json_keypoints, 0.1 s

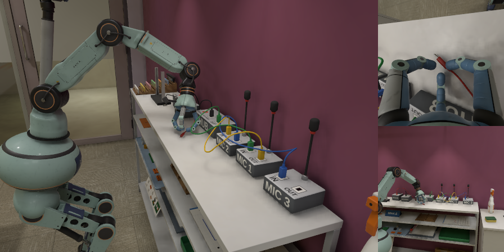R 469 -252 21, -25 -43 -87, 43 75 -50, 22, tips 0 -19 133, 16 9 133, -17 10 133. Base. Camera 175 -1228 424, 29 89 -35, 95 -31 0
{"arm": {"points": [498.8, -200.4, 124.7, 459.4, -267.9, 31.2, 477.8, -236.2, 10.1], "thumb": [0.0, -19.1, 132.8], "index": [16.3, 9.5, 132.5], "middle": [-17.0, 9.8, 132.7]}, "base": [0.0, 0.0, 0.000]}

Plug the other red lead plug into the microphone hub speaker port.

{"arm": {"points": [496.9, -202.9, 112.6, 457.5, -270.4, 19.2, 475.9, -238.8, -1.9], "thumb": [0.0, -19.0, 132.8], "index": [17.0, 10.0, 132.7], "middle": [-16.9, 9.8, 132.7]}, "base": [0.0, 0.1, 0.000]}
